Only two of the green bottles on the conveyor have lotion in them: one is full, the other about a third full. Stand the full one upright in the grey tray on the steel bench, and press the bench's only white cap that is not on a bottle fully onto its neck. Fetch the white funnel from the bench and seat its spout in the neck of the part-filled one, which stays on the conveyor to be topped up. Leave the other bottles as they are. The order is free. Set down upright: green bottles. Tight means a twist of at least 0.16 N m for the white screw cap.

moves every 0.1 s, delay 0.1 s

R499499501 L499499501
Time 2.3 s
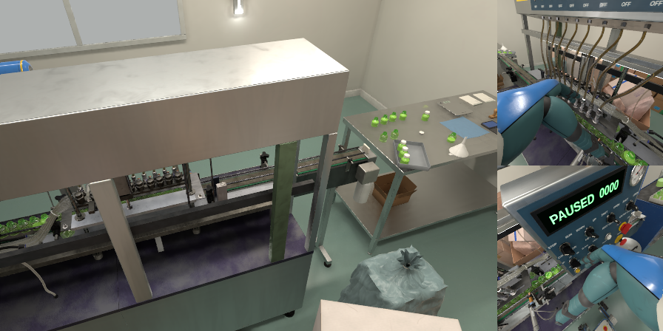C540 R187719584575566490453542422096t515488623i521606624m504606625e084700615 L278734595482566427402497522096t515512623i521394624m504394625e305703706

B496502500
B487507500
B479511500
B481510500
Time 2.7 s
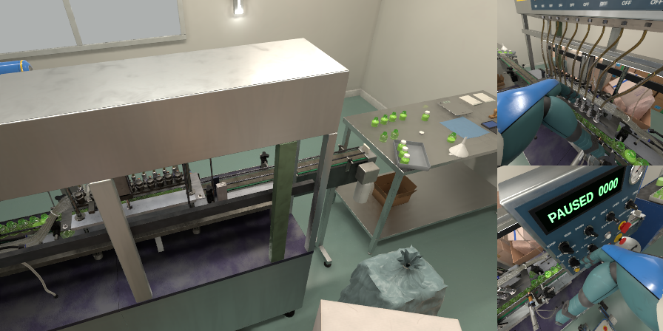C540 R187719585575566490453542423096t515488623i521606624m504606625e084700618 L277735597482566427402497522096t515512623i521394624m504394625e305703709

B491506500
B498509498
R501502491 B501519496
B502532493
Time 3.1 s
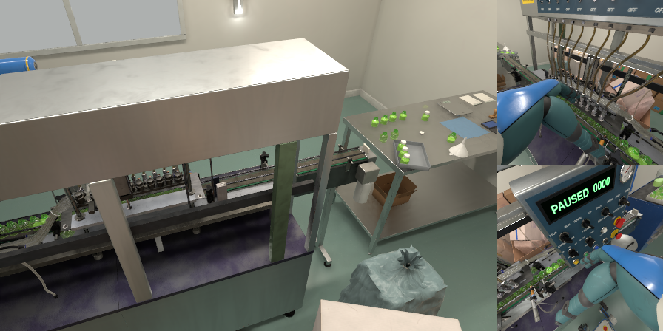C540 R189719594575565489453542422096t515488623i521606624m504606625e087700625 L280734604482566427403498523096t515512623i521394624m504394625e309703715

L505500501 B503543491
B504553489
B504561488
B504565487
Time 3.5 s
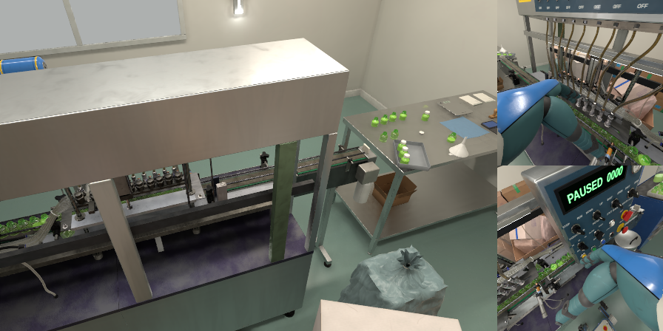C540 R206719601575565487450542424096t515488623i521606624m504606625e107698637 L297734609479566428403498525096t515512623i521394624m504394625e331704720

B503565487
B504564486
B504561487
B504556488
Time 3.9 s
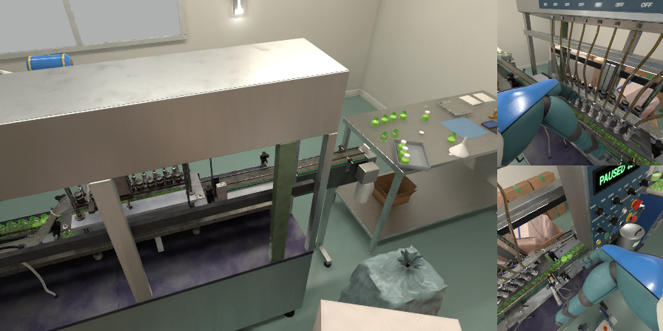C540 R231718610574566484447542426096t515488623i521606624m504606625e129700649 L322734615476566429404497529096t515512623i521394624m504394625e357703723

B503548490
B502539492
B501527495
B501515497
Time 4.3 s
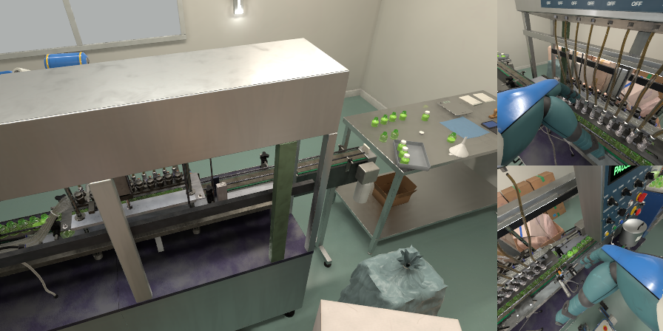C540 R246718616573566482445541427096t515488623i521606624m504606625e144701656 L337734618474565429405497532096t515512623i521394624m504394625e373702725

B501508499
B501513500
B503527500
B505542499
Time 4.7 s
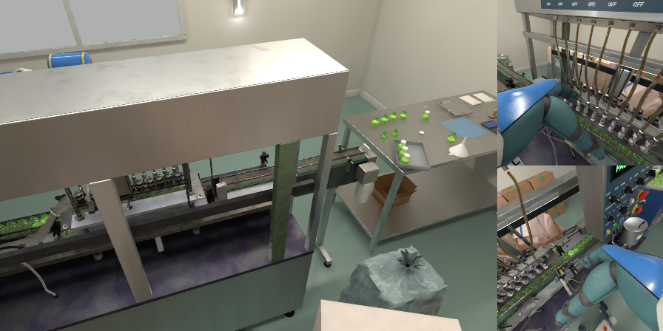C540 R246719615574565483446542428096t515488623i521606624m504606625e147701657 L337734618475566429405498532096t515512623i521394624m504394625e376701726

B507553499
B507559500
B507561500
B507558499
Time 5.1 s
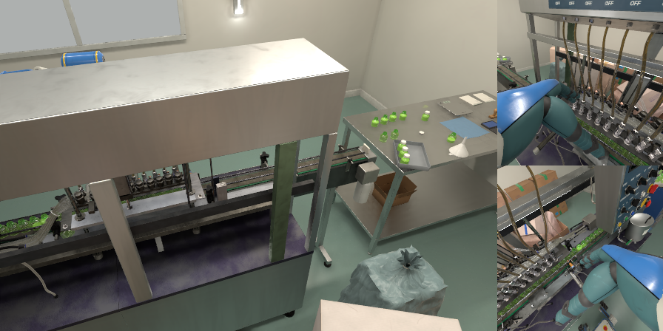C540 R275718622573566482445541428096t515488623i521606624m504606625e175698665 L366734624474566429405497532096t515512623i521394624m504394625e405705733

B507550499
B506540500
B503526500
B501512500
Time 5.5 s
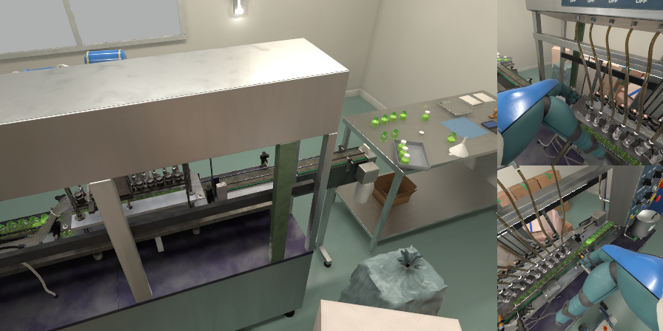C540 R293718626573566482445541428096t515488623i521606624m504606625e189700667 L384735628474565429405497532096t515512623i521394624m504394625e419703735

hold
hold
hold
hold
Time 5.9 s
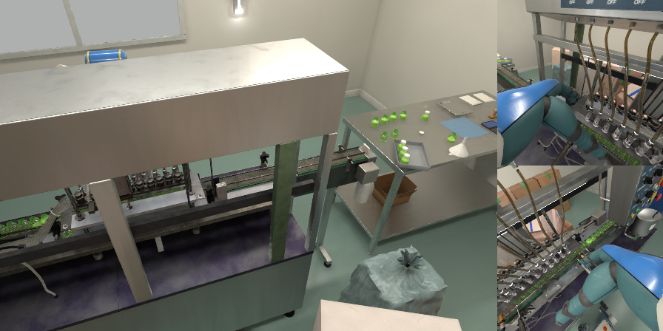C540 R290719626573565482445542428096t515488623i521606624m504606625e191702667 L382734627474566429405498532096t515512623i521394624m504394625e421701735

hold
hold
hold
hold
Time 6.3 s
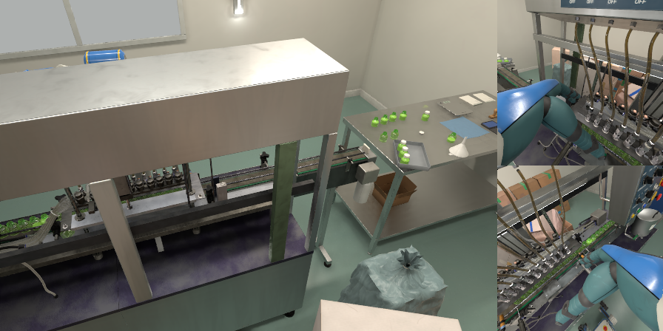C540 R292718626573566482445542428096t515488623i521606624m504606625e192700668 L383734628474566429405497532096t515512623i521394624m504394625e422703735

hold
hold
R498500498502499498500t500509501i500491501m500491500 L500500500500501501500t500491501i500509501m500509500
R499502495505499495500t500512501i500488501m500488500 L502503499500502503500t500489501i500512501m500512500
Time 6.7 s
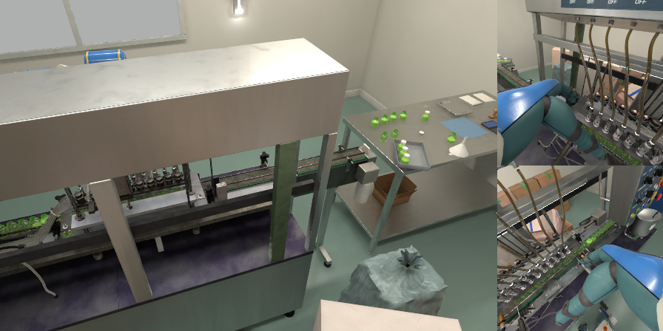C540 R291719625574565483446543428096t515490624i521603625m504604625e192700667 L383734627474566429406497533096t515510624i521397625m504396625e422703736

R500506490510498490500t500514501i500487500m500488500 L505507498500505505500t500493501i500506500m500512500
R500509484514497485500t500512500i500489500m500488500 L508510497499507507500t500495500i500504500m500505500
R500514478519497480500t500512500i500488500m500488500 L510514496498508510500t500495500m500501500
R499518474522498476500t500512500i500489500m500488500 L511517495497509512500t500486501i500509501m500503500
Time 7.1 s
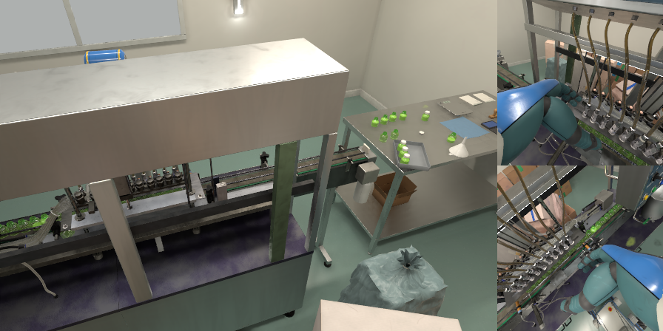C540 R292722619586551498459566437064t515507624i521586625m504587625e187711660 L386739626461561432410488541078t515500625i521406625m504407625e428713738

R499520473524500472500t500504500i500498500m500499500 L511518495496510513500t500496500i500503500m500502500
R498521473524502470500t501513499i500492500m500496500 L510518497495510513500t500503500i500499500m500501500
R497520474524504469500t500501500i500498500m500498500e487562488 L508518498493509512500m500499500
R495519476523506470500t501512498i500489499m500493499e490562495 L506517499492508512500
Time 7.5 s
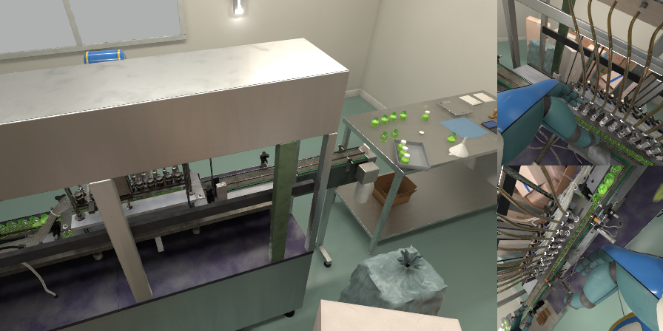C540 R292730608599509507494594467046t516518624i521577625m504581625e181735652 L389746624441547435420476554074t515498625i521408626m504408625e433730744

R493517476522508470500t499497500i500501500m500497500e493561501 L504517500493507512500
R491515477522511470500 L502516501493506512500e501525510
R487512477522513471500 L498514500492505512500
R484510477522515471500 L495513500492505511500
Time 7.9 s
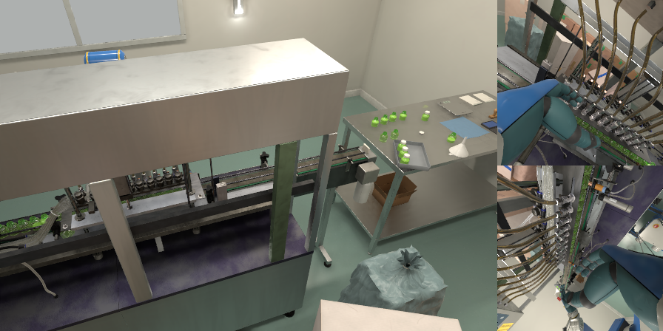C540 R289734598596471492528596493046t515517624i521577625m504578625e179754653 L390752623430532436429470563076t515499625i521408626m504408625e434739747

R480508477522516471500t500499500 L493513500493505511500
R477505477521517472500 L491511500494504510500
R473503477521517472500 L488510499495504510500
R470502476521518473500 L486509498496504509500
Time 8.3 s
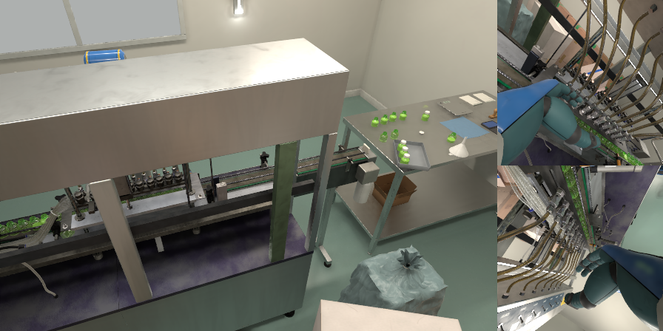C540 R278737585567442454569571511048t515515624i521578625m504578625e180776664 L385757623421512439440465572076t515499625i521408626m504408625e435747748

R467501476522518473500 L484508498497505508500
R466501477521517473500 L482508498497505507500
R465502476521517472500 L481508497498505506500
R464503475521516471500 L480507496499505505500
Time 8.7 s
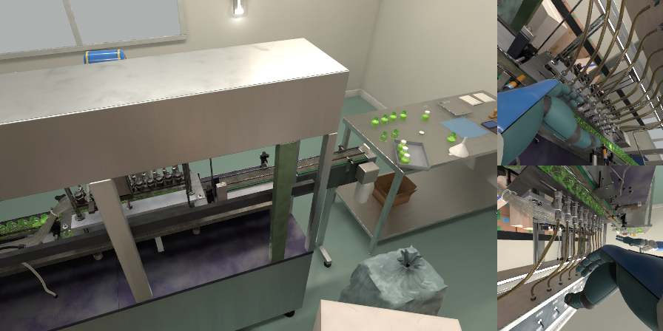C540 R262738573527443423593535507048t515515624i521578625m504578625e179780671 L378761621416501445449463577076t515499625i521408626m504408625e436756744

R464505475521515471500 L480507495500504504500
R465508474522515471500 L480508495500504502500e502520484
R467513473522514471500 L480509495500504500500
R471516472522513471500 L481509494500504499500
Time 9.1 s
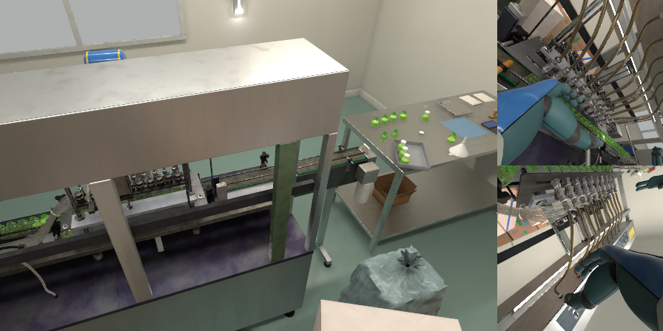C540 R246743561489467406599494491048t515515624i521578625m504578625e177776672 L369765619413497450455461580076t515499625i521408626m504408625e436765737

R475521471523513470500 L481509493500504497500
R479526470524512471500 L482509492500504496500
R484531470524512472500 L482511491500503494500
R489534470525512472500 L482511490499503493500
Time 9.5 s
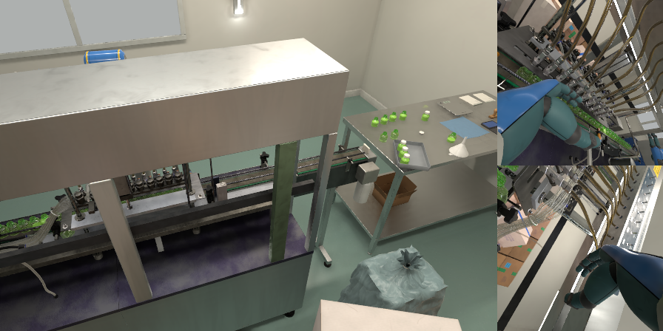C540 R236756547467510406585461466048t515515624i521578625m504578625e178772664 L361769615411502455457463583076t515499625i521408626m504408625e436773728

R497538471526511473500 L483511490498503491500
R504541472528511475500 L483511489497503489500
R511543474530511477500 L482512487496502488500
R516543477531511478500 L481512485495502487500
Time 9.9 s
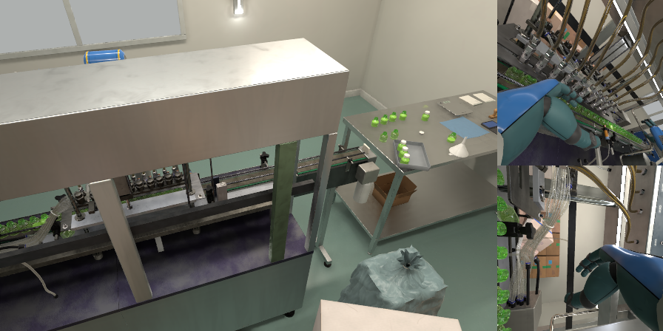C540 R236773537464552422564453439048t515515624i521578625m504578625e181769653 L355774611410512458456472586076t515499625i521408626m504408625e435778720

R522541481531511481500 L480512485494502486500
R526537485531510485500 L480511485493502484500e491512471
R525526490527509490500 L481509487493502486500
R521517495522507493500 L484507490493502488500
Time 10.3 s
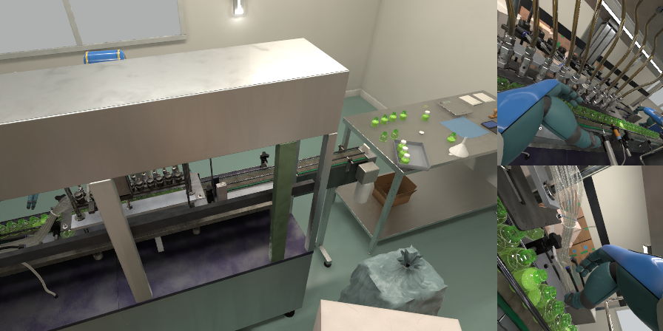C540 R246792530472587459542473413048t515515624i521578625m504578625e193770635 L346780604413527459455489589076t515499625i521408626m504408625e430785708

R514509499515505496500 L489504494495502491500
R508503501509503498500 L493501498497501495500
L496499500498501498500
R501498501
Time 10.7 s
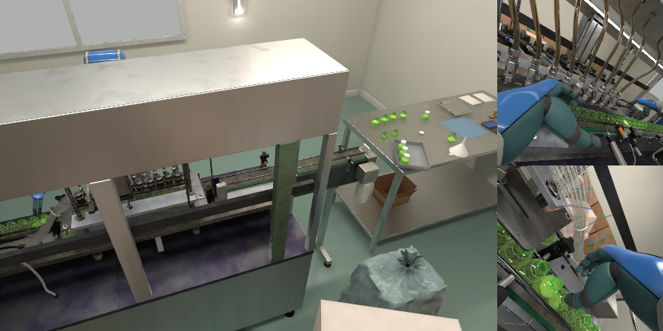C540 R251796530475595480535490407048t515515624i521578625m504578625e202771625 L342783601415534459456500590076t515499625i521408626m504408625e427788701

R500498501500500500500
hold
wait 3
R501497502 L501498503
R501496503
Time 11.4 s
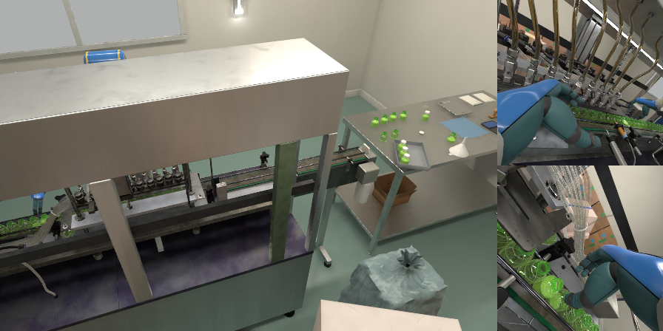C540 R251796530475595480535490407048t515515624i521578625m504578625e203771625 L342783601415534459457500590076t515499625i521408626m504408625e428788702

L501498502
hold
hold
R501508500
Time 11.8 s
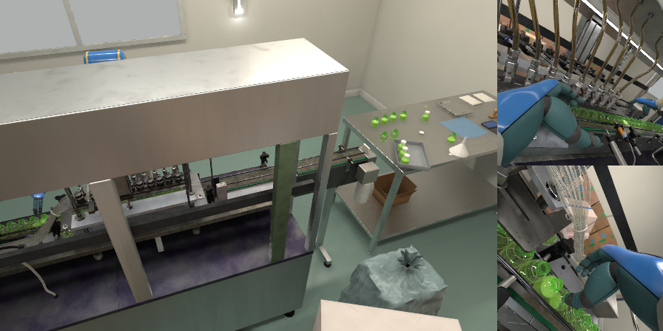C540 R251796530475595480535490407048t515515624i521578625m504578625e202771625 L342783601415534459457500590076t515499625i521408626m504408625e428788702

R502517500t500504500i500496500m500496500
R502522500t501505500i500497500m500498500
R501521500t500503500i500497500m500497500
R500519500t500505499i500496499m500498499
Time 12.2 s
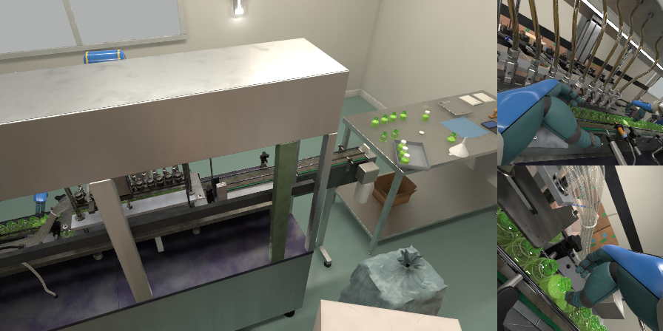C540 R252804529475595480535490407041t515519624i521575626m504576625e203775625 L342783601415534459457500590076t515499625i521408626m504408625e428788702

R501516501t500499500i500499500m500499500
R501508501t500499500
hold
hold
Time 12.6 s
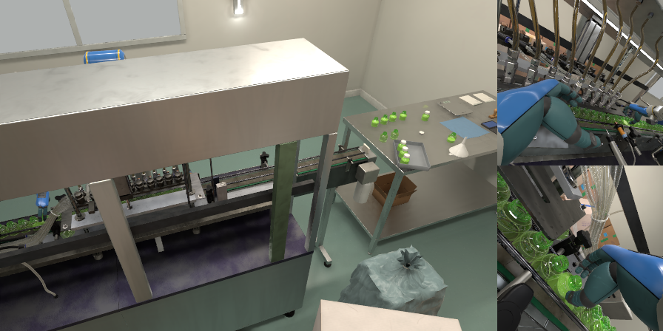C540 R252809529475595480535490407040t515519624i521574625m504575625e204777626 L342783601415534459457500590076t515499625i521408626m504408625e428788702

R500498502t500504500i500495500m500495500
hold
Rt500504500i500495500m500495500
Rt500503500i500495500m500495500
Rt500503500i500495500m500495500
